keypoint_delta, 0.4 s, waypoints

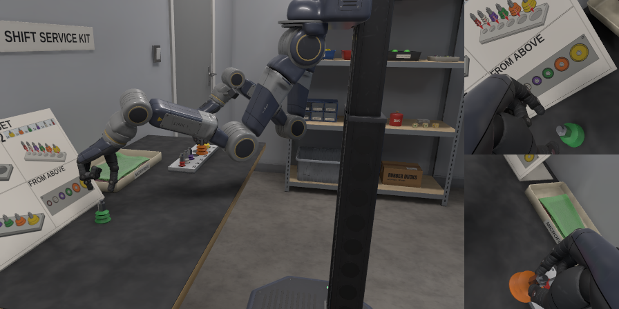R -101 319 1243, 0 100 0, -96 0 -29, 2, tips 15 35 124, 16 61 125, 7 44 63, -10 41 57, -22 41 51. L -330 348 888, 0 100 0, 99 1 -15, 24, tips 15 -20 124, 15 -74 125, 6 -43 74, -10 -40 66, -21 -39 59. Base. Camera 448, 0 28 96, 100 -1 0

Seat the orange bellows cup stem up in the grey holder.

R487500593496500497504500503t501512496i502488496m500500500r500502499l500500500 L500500500504500499495500501t500500500i500500500m500500500r500500499l499500500 B500500500
